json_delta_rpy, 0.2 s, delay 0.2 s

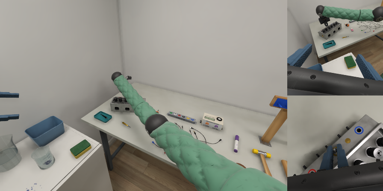R 1088 -94 87, 20 -41 -89, -74 -66 14, 11. L 687 417 329, 45 -81 -39, -88 -33 -33, 110. Camera 152 -12 636, 84 -18 -51, -21 -98 1

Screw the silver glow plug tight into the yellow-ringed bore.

{"right": {"position": {"x": 0.1, "y": 0.0, "z": 0.0}, "rotation": {"roll": -0.2, "pitch": 0.0, "yaw": -0.6}, "grip": 0.00}, "left": {"position": {"x": 0.5, "y": 0.1, "z": -0.4}}}
